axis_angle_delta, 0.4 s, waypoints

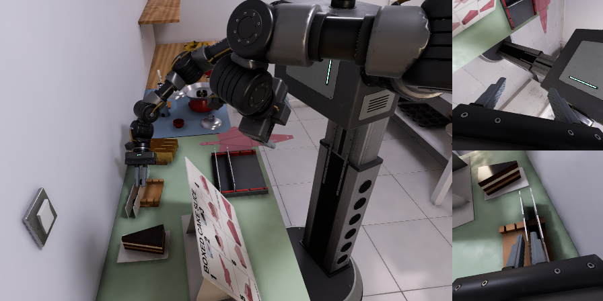R 633 -287 61, 31 64 -71, 90 -44 -1, 13. L 376 201 507, -61 -35 -71, -61 -35 70, 80. Base. Camera 714 663 851, -34 -73 -59, -90 44 -3

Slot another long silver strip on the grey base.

right position: 0.0 0.0 -1.2; rotation: -0.39 -0.21 0.90 0.7
left position: 0.0 0.0 0.0
base: 0.0 0.0 0.1
